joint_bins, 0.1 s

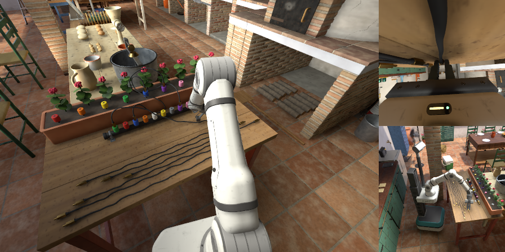R joints 5 49 94 -69 61 -43, 624 -237 815, -5 -82 -57, 100 -6 0, 13. Torso joints 413. Base. Camera 2 131 1446, 68 -16 -71, -23 -97 0

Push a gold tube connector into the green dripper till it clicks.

128 127 129 128 128 128 0 128 128 128 128
